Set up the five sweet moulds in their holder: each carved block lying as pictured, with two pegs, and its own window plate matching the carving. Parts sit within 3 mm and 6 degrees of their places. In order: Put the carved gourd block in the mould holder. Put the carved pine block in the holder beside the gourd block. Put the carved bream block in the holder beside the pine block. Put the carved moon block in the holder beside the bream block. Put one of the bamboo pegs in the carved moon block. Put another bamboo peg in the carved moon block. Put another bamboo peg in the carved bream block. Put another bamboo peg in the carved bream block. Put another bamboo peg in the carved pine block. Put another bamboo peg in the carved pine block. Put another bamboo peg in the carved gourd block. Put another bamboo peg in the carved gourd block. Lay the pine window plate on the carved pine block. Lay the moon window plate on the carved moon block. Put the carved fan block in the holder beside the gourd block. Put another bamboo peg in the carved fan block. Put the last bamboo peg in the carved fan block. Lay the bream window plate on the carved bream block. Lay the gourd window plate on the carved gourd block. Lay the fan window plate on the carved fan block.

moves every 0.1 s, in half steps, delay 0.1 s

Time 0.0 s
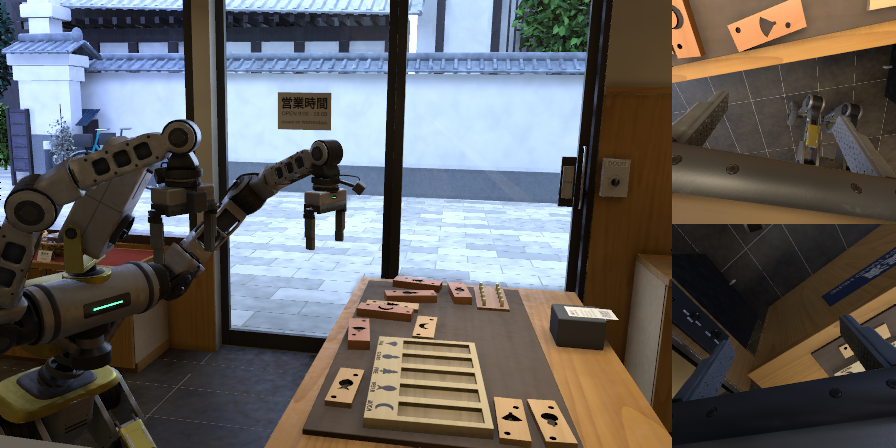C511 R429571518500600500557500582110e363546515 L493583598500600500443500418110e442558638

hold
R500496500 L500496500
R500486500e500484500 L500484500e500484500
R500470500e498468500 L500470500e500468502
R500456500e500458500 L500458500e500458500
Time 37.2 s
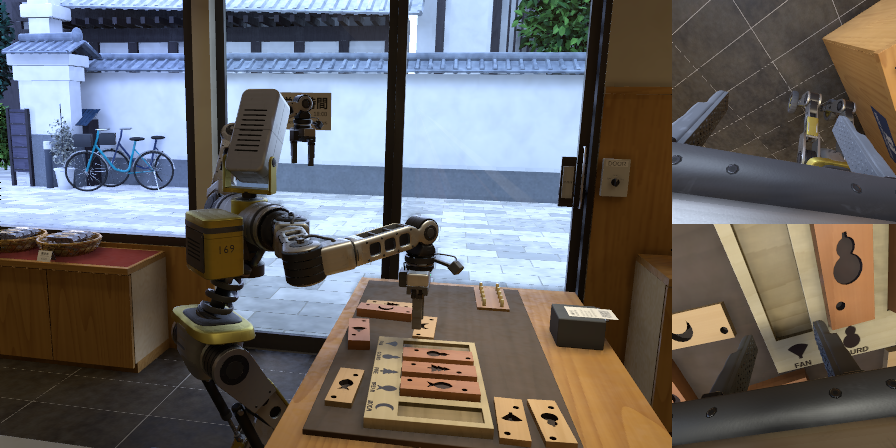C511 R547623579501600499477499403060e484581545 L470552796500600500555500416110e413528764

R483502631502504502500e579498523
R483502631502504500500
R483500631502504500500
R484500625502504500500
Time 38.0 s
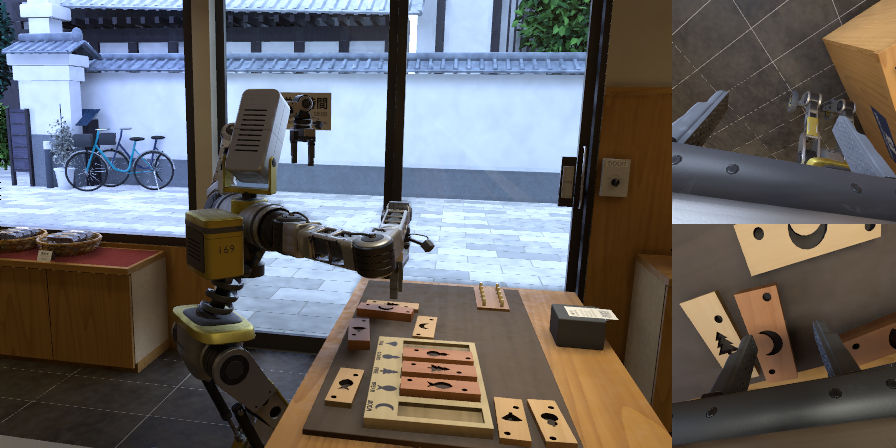C511 R540623632500600499472499404060e522580564 L470552796500600500555500416110e413528764

R498500514
hold
R500500500
hold
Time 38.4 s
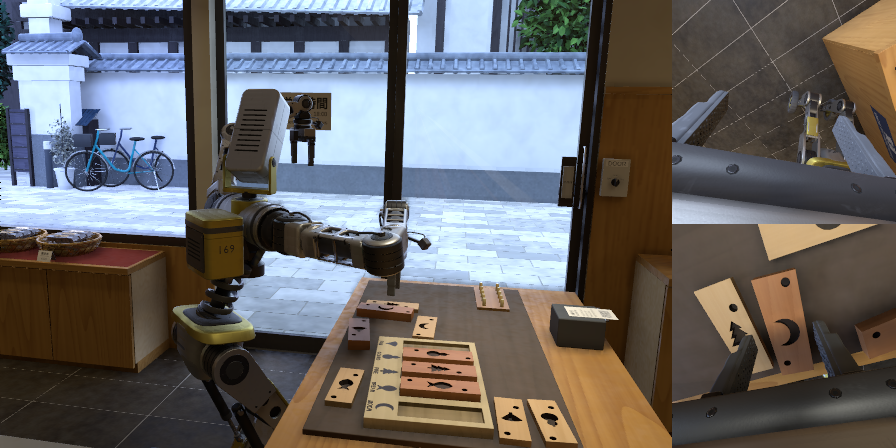C511 R539623637500600500471500404060e525580567 L470552796500600500554500416110e413528764

R500510500
R500524500
R500542498
R500558500500498500500
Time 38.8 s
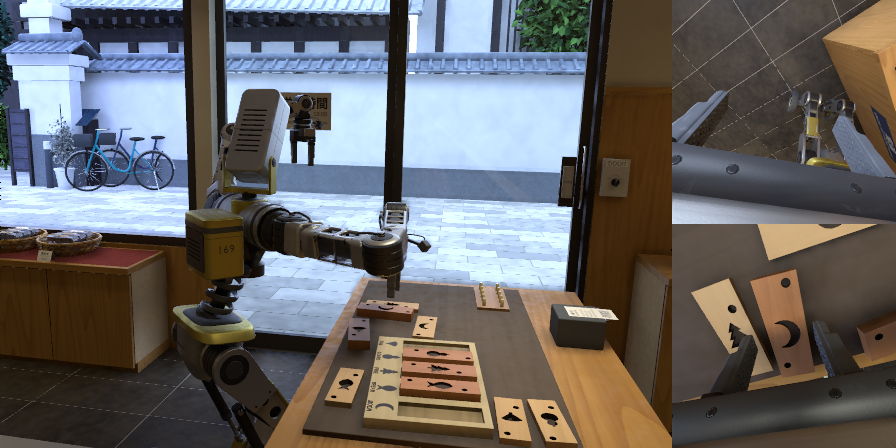C511 R539626637500600500471500404060e525581567 L470552796500600500555500416110e413528764

R500558500e500504498
R500546500e500502500
R500526500e500500498
hold
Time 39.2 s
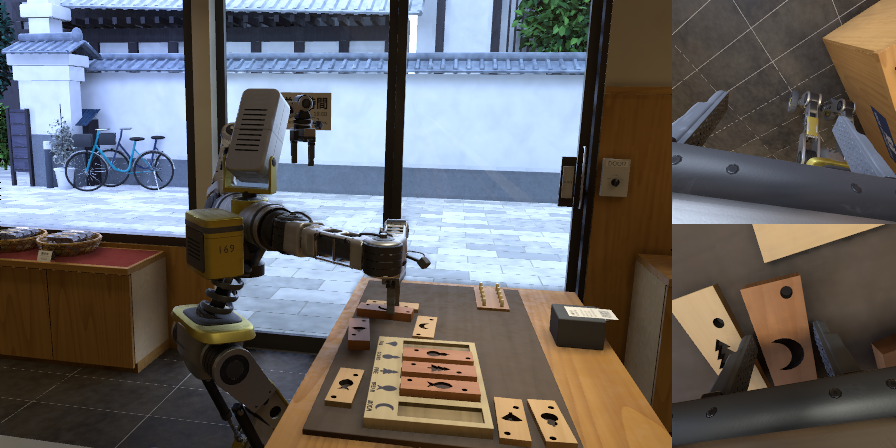C511 R539636637500600500472500404060e524582566 L470552796500600500554500416110e412528764

hold
hold
R500500500500500500460
R500500500500500500460
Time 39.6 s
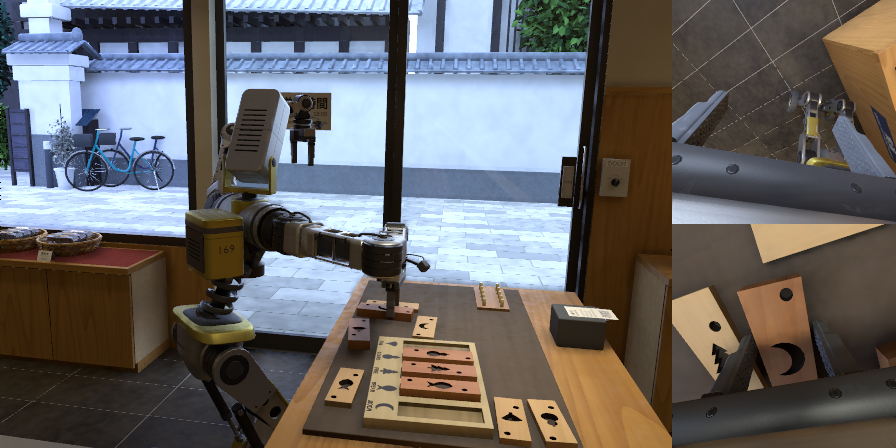C511 R539638637500600500471500404060e524582566 L470552796500600500555500416110e413528764

R500500500500500500460
R500500500500500500490
R500498500500500500490
R500482500500500500490
R500458498500502500500
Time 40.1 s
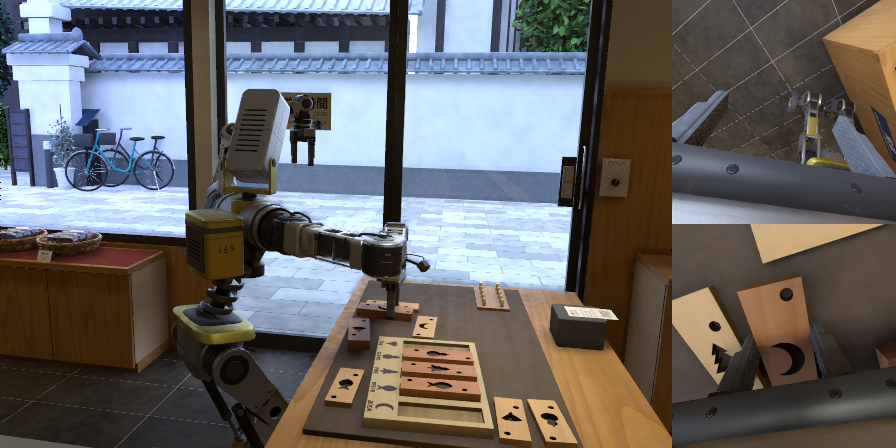C511 R539638637500600500472500404052e524582566 L470552796500600500554500416110e413528764

R501430484500510500500
R502416464500522500500
R501438429500544500500
R502470401502564498500
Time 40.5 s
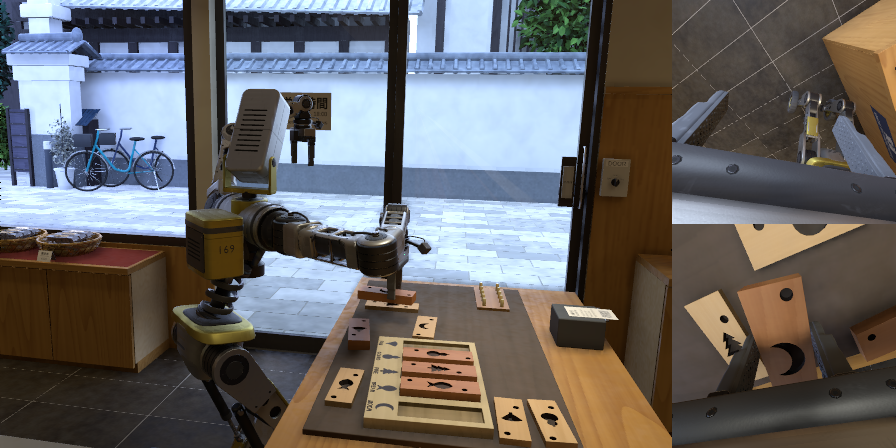C511 R540625633500600500464500407052e522580564 L470552796500600500555500416110e413528764

R502490387502572498500
R502496385500572498500
R504498385498572498500e400510455
R504498385498572498500e404512470
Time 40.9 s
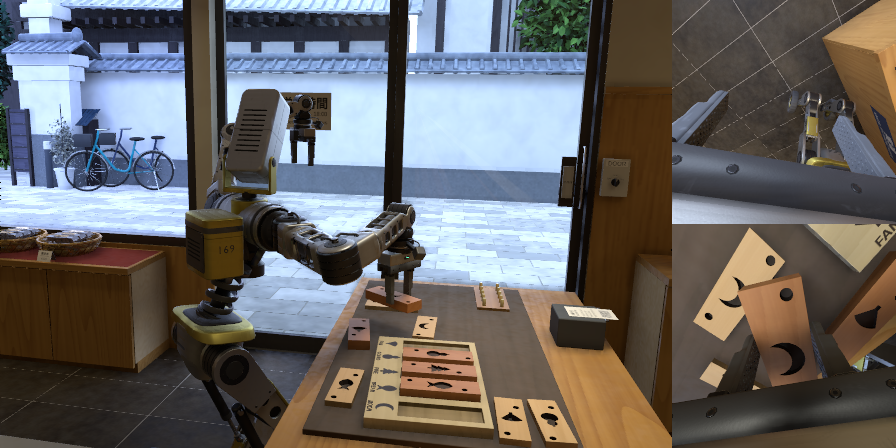C511 R540621607502600501419502441052e501580550 L470552796500600500555500416110e413528764

R503498383500572500500
R502500385500572500500e418490483
R502500385498572498500e426482492
R502498385496570497500e438488494
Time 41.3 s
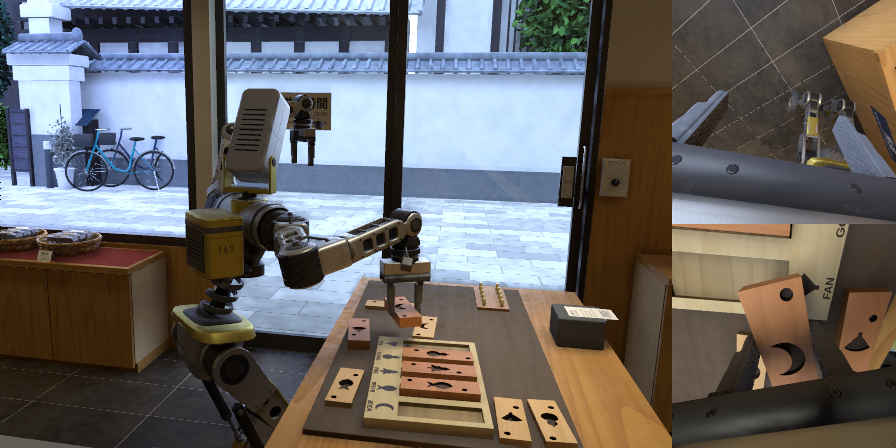C511 R540621582503600500400503492052e481581545 L470552796500600500554500416110e412528764

R503498383496570497500e456494499
R505498383498572498500e466500499
R502498385498572498500
R502498385496572499500
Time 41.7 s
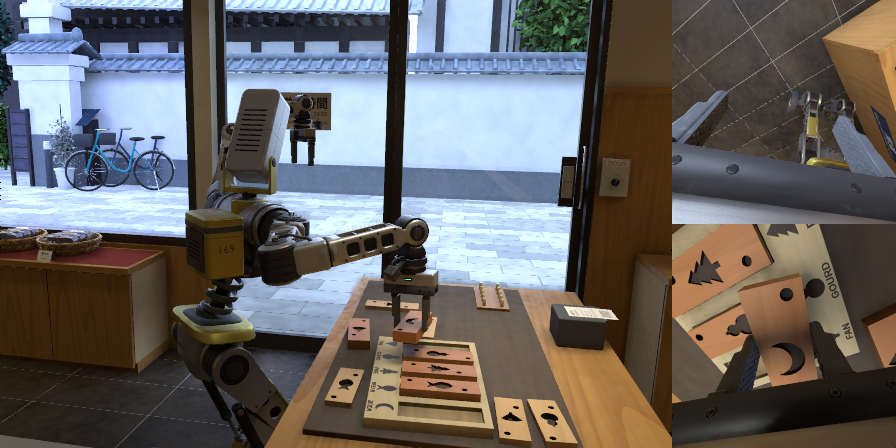C511 R541621557504600497410505544052e470580544 L470552796500600500554500416110e413528764

R502498385496572499500
R502498385496572497500e510498500
R502498385496572499500
R502498385498570500500
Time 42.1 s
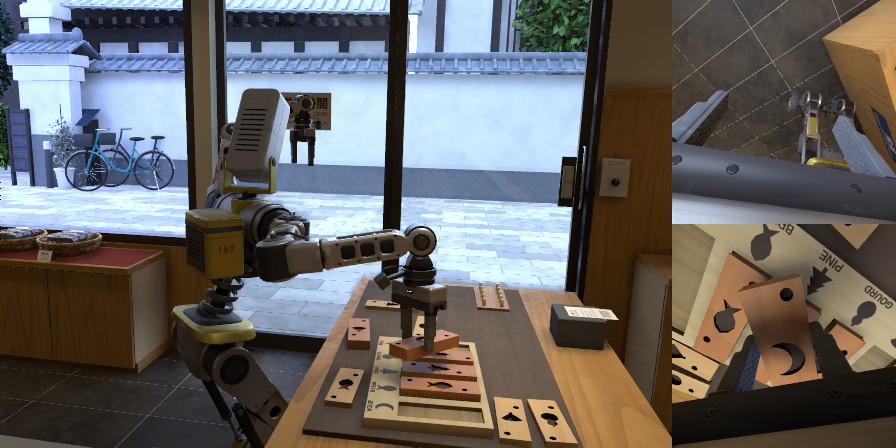C511 R541621532501600493446506584052e469578544 L470552796500600500555500416110e412528764

R504498385496570499500
R504500387496570499500
R504516399496564501500e562504506
R503532417496552501500
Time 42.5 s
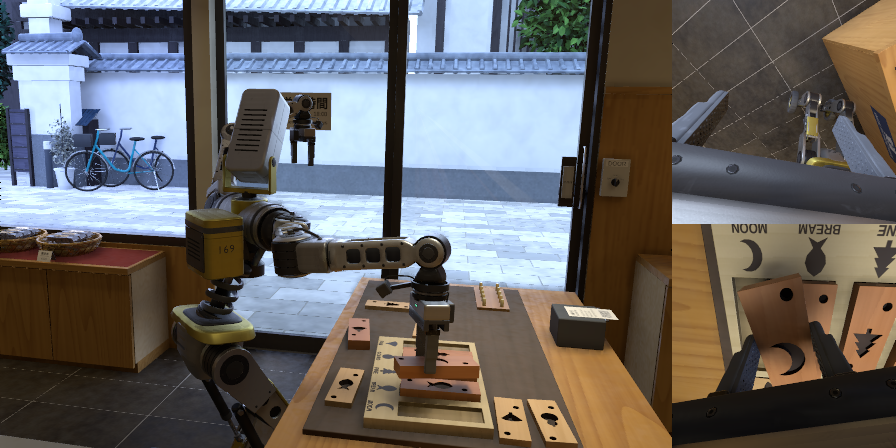C511 R541621507497600492496507600052e477576544 L470552796500600500554500416110e412528764

R506540452498530500500
R505538483
R504524501
R502508502500500500500
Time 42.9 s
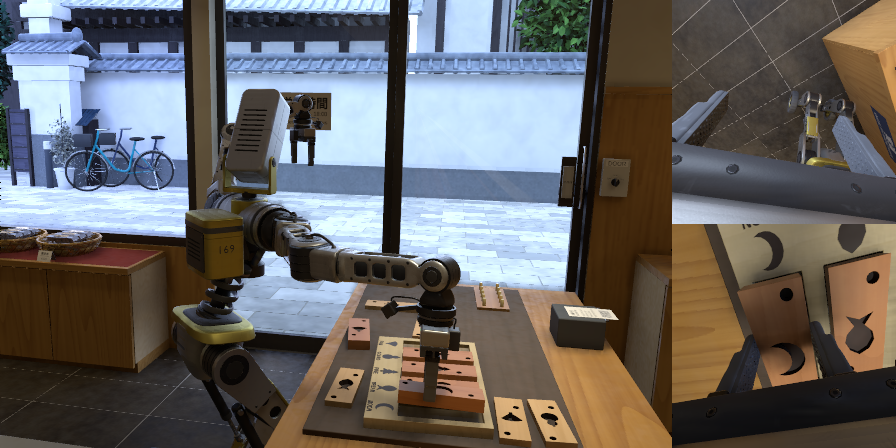C511 R541629498495600492515509598052e486578545 L470552796500600500554500416110e413528764

hold
hold
R502512502
R502522502
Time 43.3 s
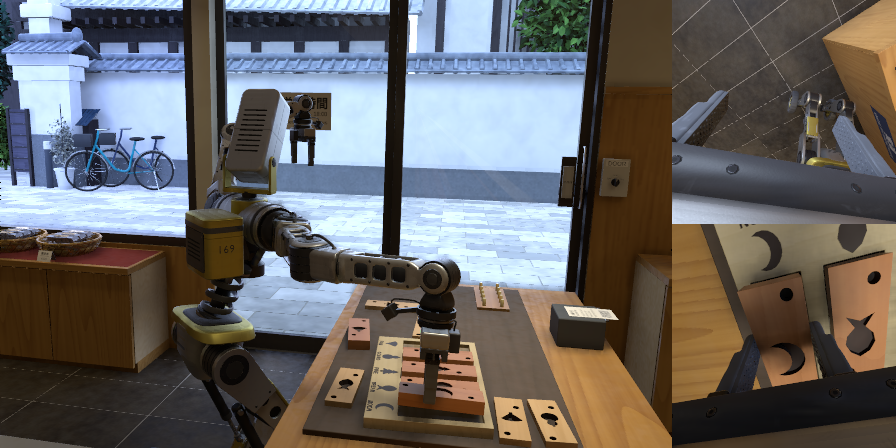C511 R541629498495600492516509598052e486579545 L470552796500600500555500416110e413528764

R504518503
R506508503
R504506503500498498500
R502508500505498497500
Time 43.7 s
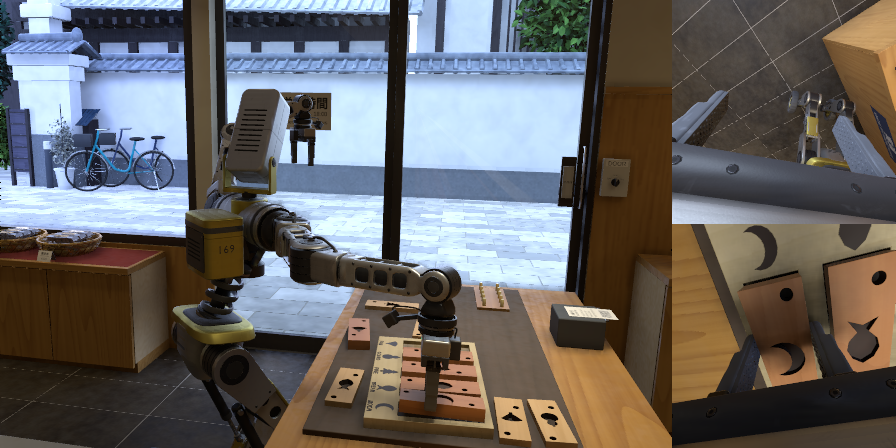C511 R542633499495600492515509598052e486579545 L470552796500600500554500416110e413528764

R500512498511500494500
R498512498513500492500
R498508498509500495500
hold
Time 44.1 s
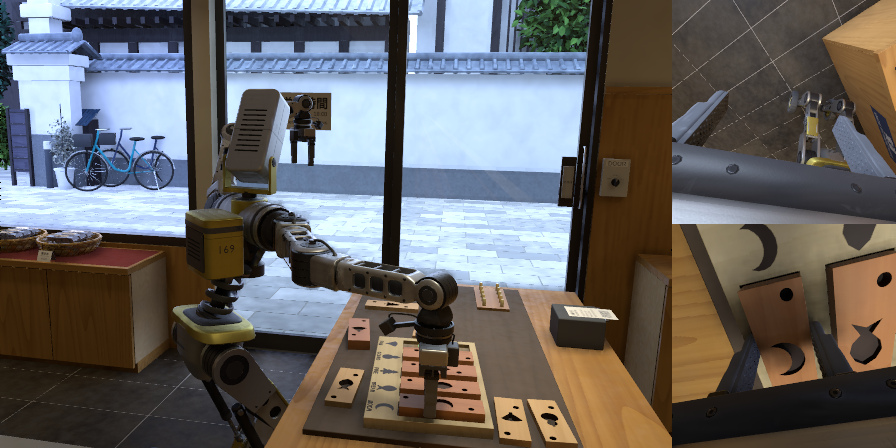C511 R542635498500600500515500599052e487581546 L470552796500600500554500416110e413528764

hold
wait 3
R498502498
hold
hold
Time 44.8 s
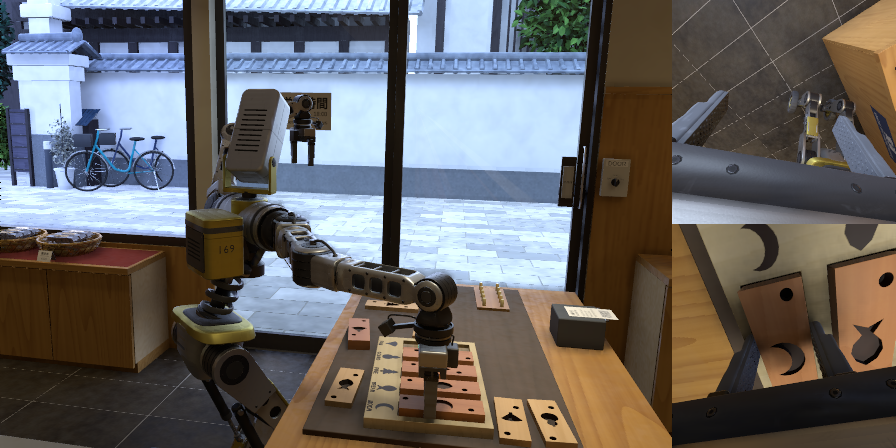C511 R541635498500600500515500599052e487581546 L470552796500600500555500416110e413528764

hold
R500502500500500500510
R500502500500500500508
hold
hold
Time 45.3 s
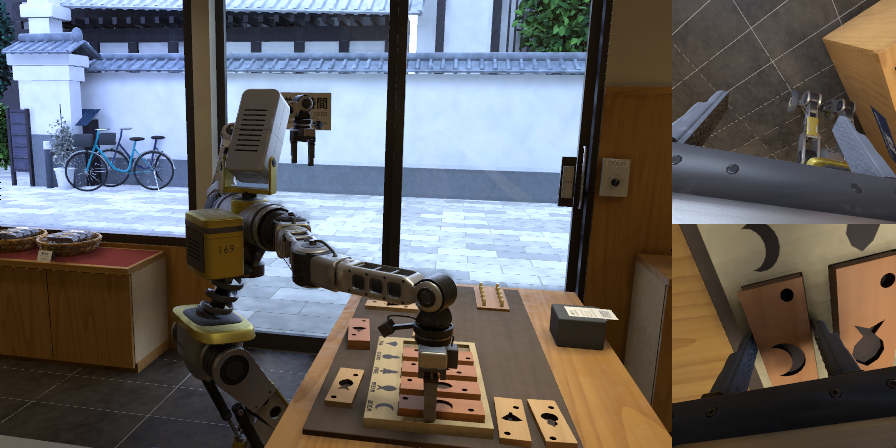C511 R541636498500600500515500599060e487581546 L470552796500600500554500416110e413528764

R500488500
R500470500
R506454515500494502500
R520444542501480504500
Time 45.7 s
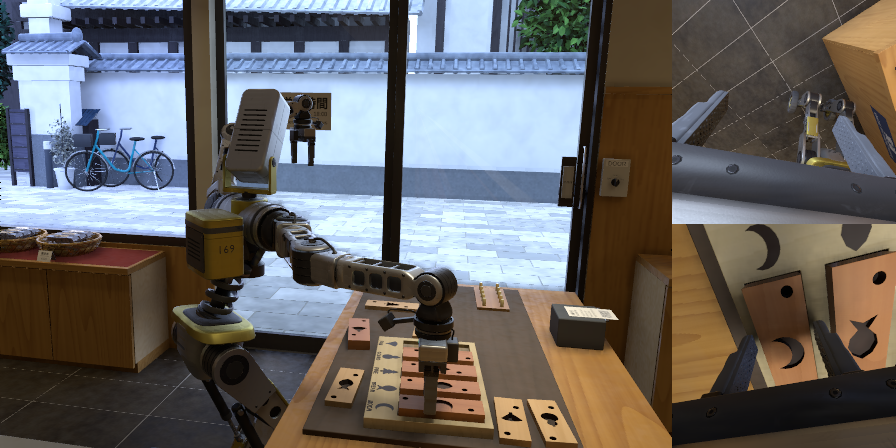C511 R541631498500600500514500599060e487580546 L470552796500600500555500416110e413528764

R538452569501464508500e508488503
R552476593500450512500e519498505
R560494607498442514460e529500507
R561500611498440514500e541500511
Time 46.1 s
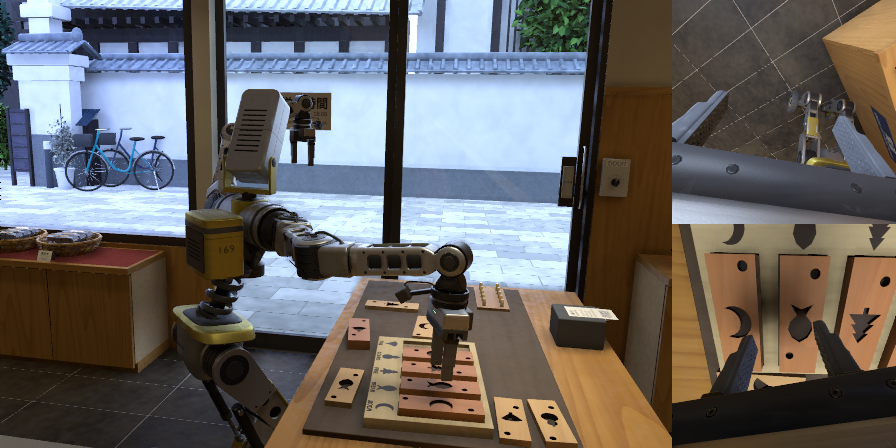C511 R550623515493600499485500599060e489577546 L470552796500600500555500416110e413528764

R561502611496442514500
R559502611494442513500
R559500611494440511500
R557500611492440511500
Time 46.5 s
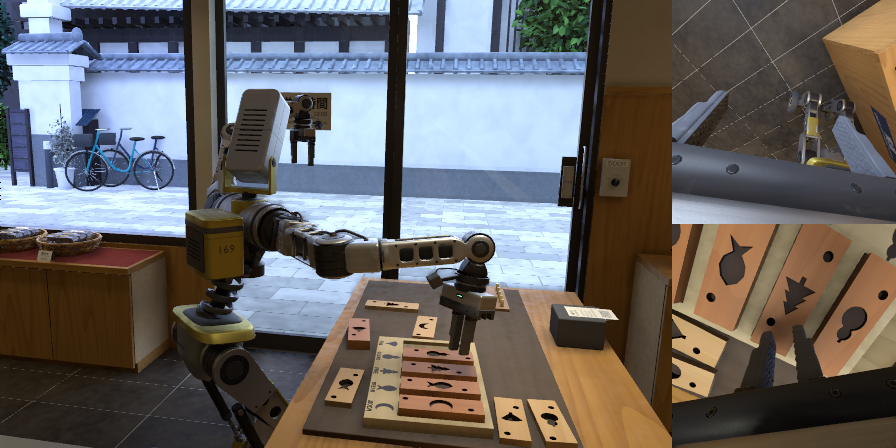C511 R563624539485598490444500583020e498577549 L470552796500600500555500416110e413528764

R557498611491440509500
R555500612491440509500
R553500614489440508500
R553500614487440506500
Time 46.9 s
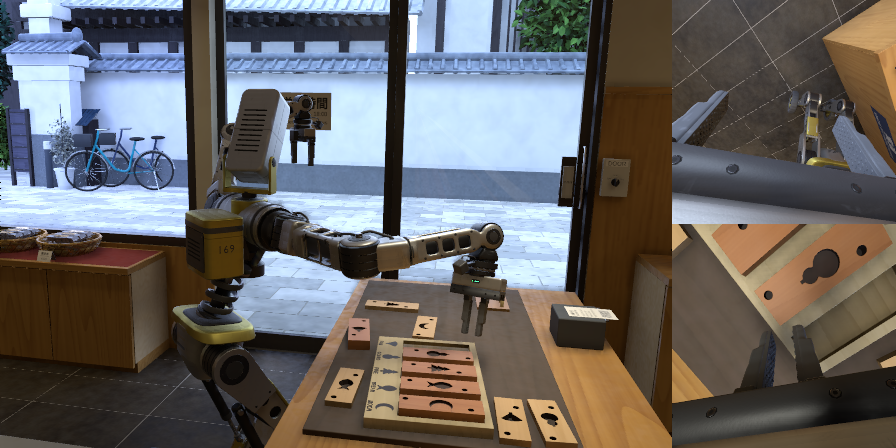C511 R576623563486596476413500549020e512579556 L470552796500600500555500416110e413528764

R553498614487438504500
R550498615488438502500e561510559
R548500617486438502500e559504564
R548498619486436500500
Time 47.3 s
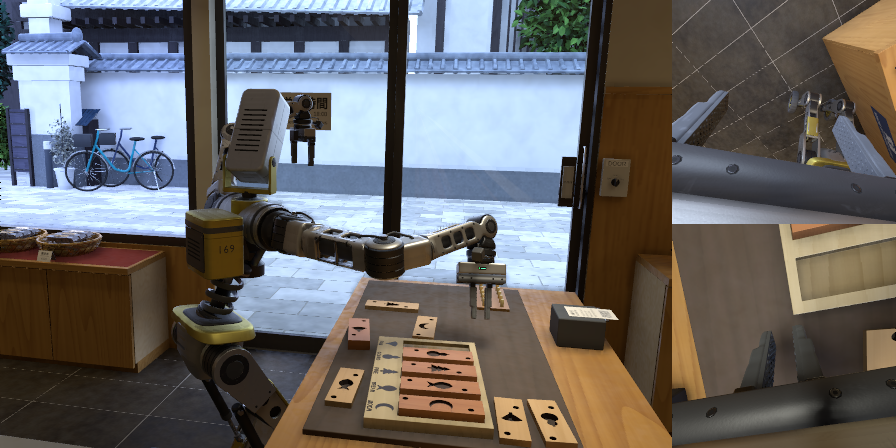C511 R587623588498593462400500505020e526583568 L470552796500600500554500416110e413528764

R545498621486436498500
R543500622487436494500
R543500624487436494500
R540498626487436492500
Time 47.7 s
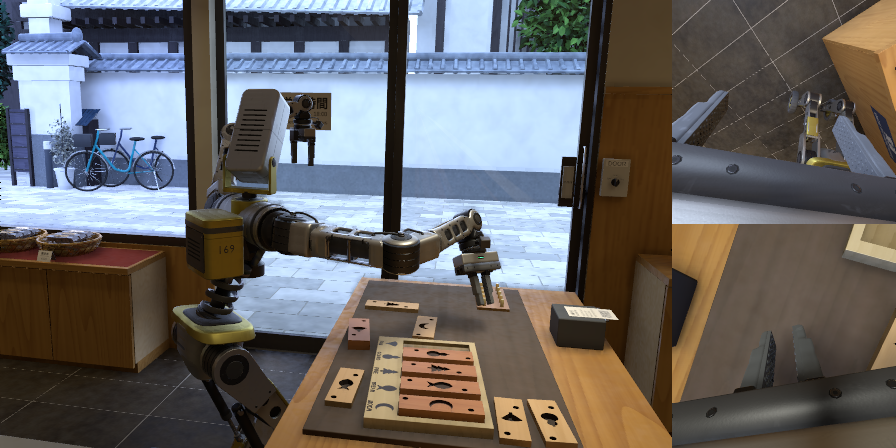C511 R595623610517588456407500464020e537584583 L470552796500600500555500416110e413528764

R538498628489436490500
R536498629492436489500
R534498631492434489500
R531498635492434487500
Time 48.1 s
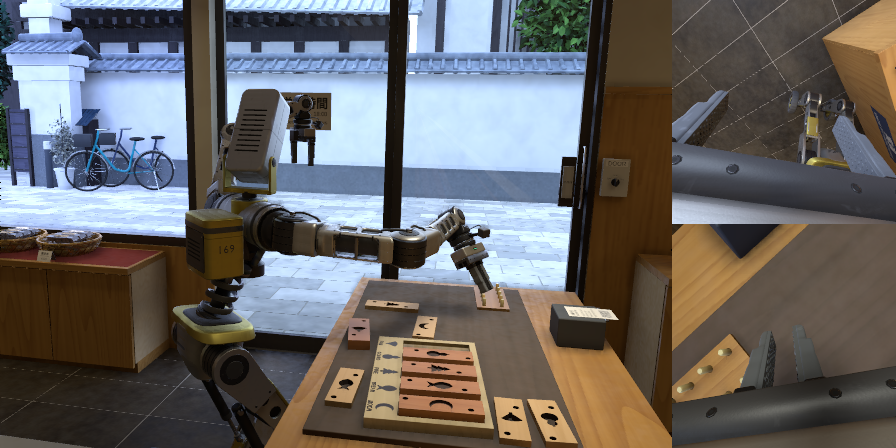C511 R605622642545582465439500421020e543584598 L470552796500600500554500416110e413528764

R527498636494434485500
R525498636496434485500e506496548
R521498631498438486500
R518498625500442486500
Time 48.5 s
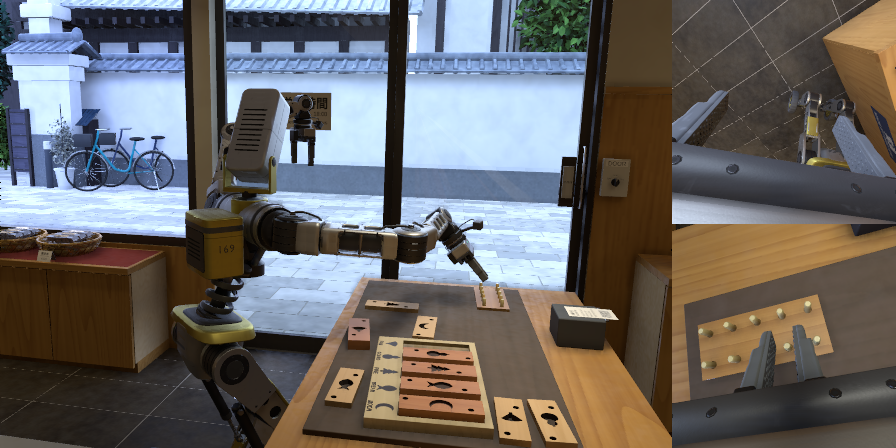C511 R611622671565575489484499401020e545584610 L470552796500600500554500416110e412527764

R514500604502450488500
R511498573501464492500
R505498541503480496500
R501500516502492498500
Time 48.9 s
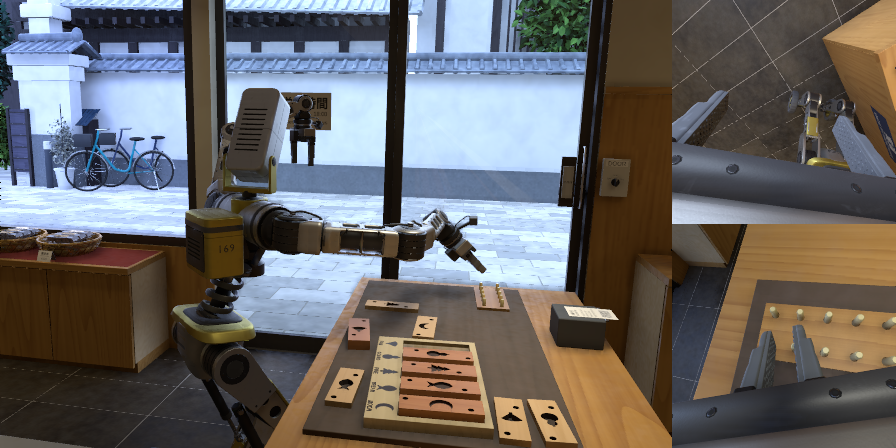C511 R613622691571570511516499401020e546585618 L470552796500600500555500416110e412527764

hold
hold
hold
hold
R510510504
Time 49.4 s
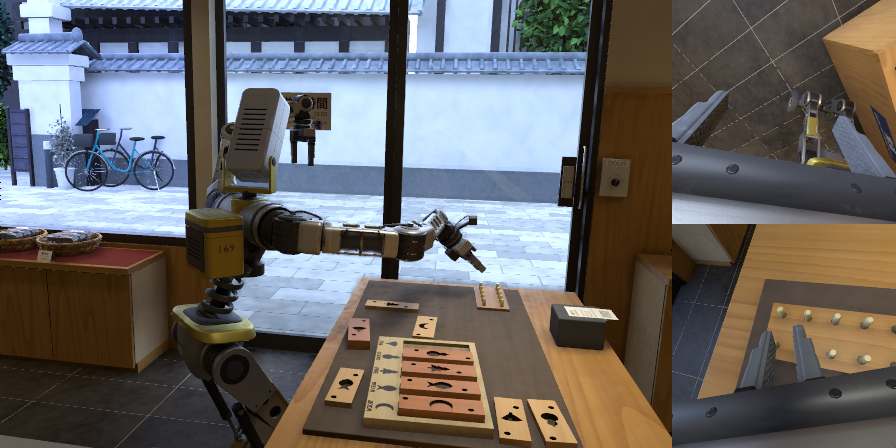C511 R613622692571570513518500402020e546585619 L470552796500600500555500416110e412527764

R523524508
R537538512
R545546511
R543544511
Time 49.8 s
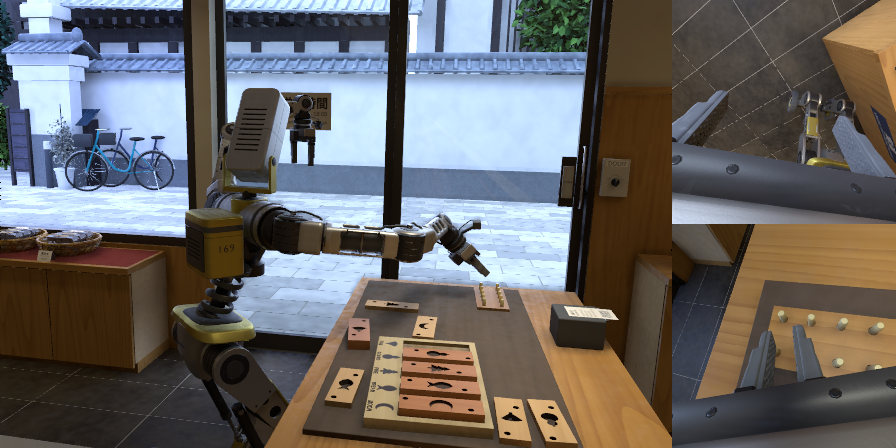C511 R618626693571570513518500402020e545587623 L470552796500600500555500416110e412527764

R537538508
R529528507
R522522504
hold
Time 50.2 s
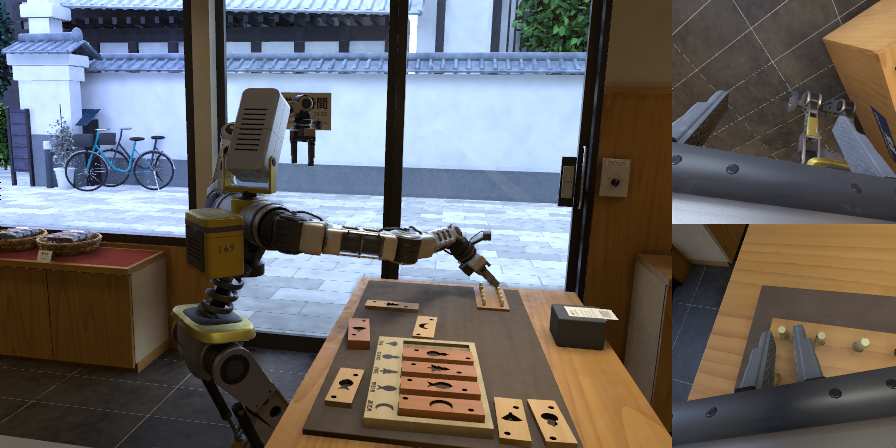C511 R625634695571570513518500402020e544591631 L470552796500600500554500416110e412527764

R504502501
hold
hold
hold
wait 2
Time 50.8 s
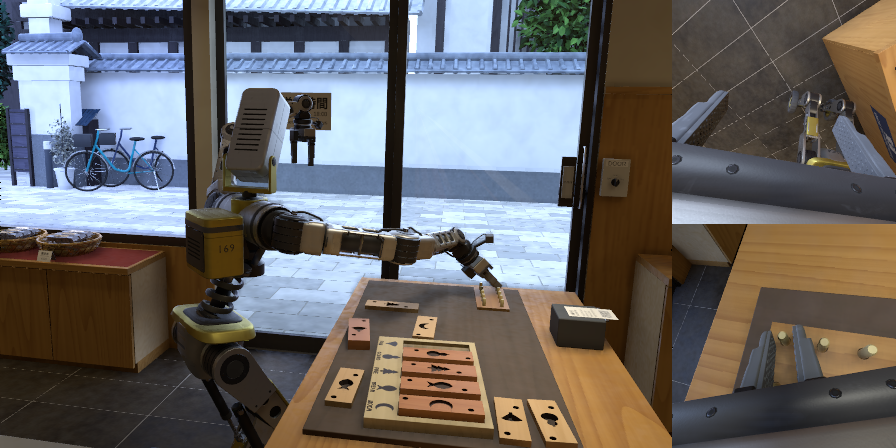C511 R628636695571570513518500402020e544591633 L470552796500600500554500416110e412527764

R500498500
hold
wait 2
R500500500500500500480
hold
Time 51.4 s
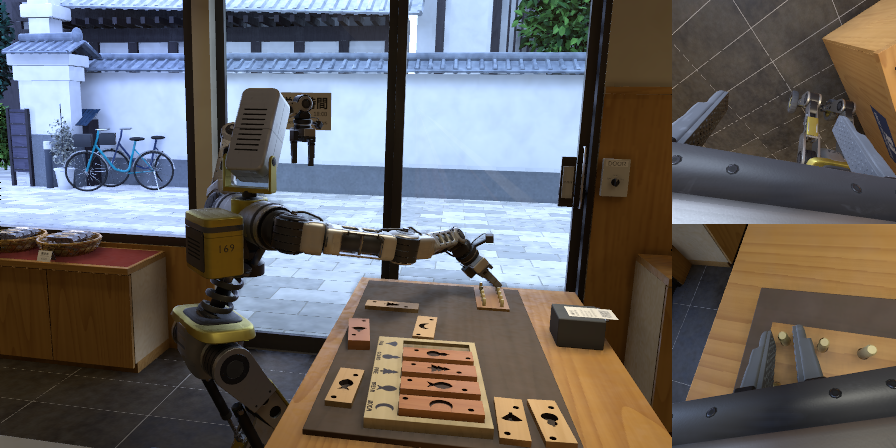C511 R628636695571570513518500402020e544591633 L470552796500600500555500416110e412527764

hold
hold
R500490500
R500470500
